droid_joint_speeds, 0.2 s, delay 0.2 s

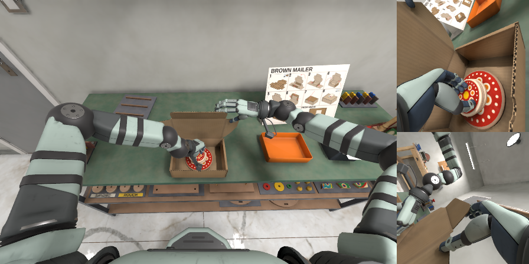R joints 98 53 60 91 -22 -46 -106, 528 -101 1051, 27 73 -63, -16 68 71, 81, tips 17 -8 104, 16 89 104, 3 86 105, -10 86 102. L joints 99 19 57 107 34 28 -45, 472 0 850, 0 0 -100, -82 57 0, 29, tips 11 -17 104, 17 -58 104, 3 -58 104, -11 -61 102. Torso joints 741. Base. Head 0 52. Camera 123 -2 1467, 62 0 -79, 0 -100 0

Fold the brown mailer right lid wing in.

[0.65, -0.37, -0.55, 0.03, 0.48, -0.14, -0.48, 0.02, -0.008, 0.002, -0.002, 0.004, -0.007, 0.000, 0.000, 0.000, 0.000, 0.000, 0.000, 0.000, 0.00, 0.00, 0.00, 0.00, 0.00, 0.00, 0.00, 0.83, 0.000, 0.000, 0.000, 0.000, 0.000, 0.000, 0.000, -0.006, 0.000, 0.000, 0.000, 0.000, -0.001, 0.000, 0.000, 0.00, 0.00, 0.00]
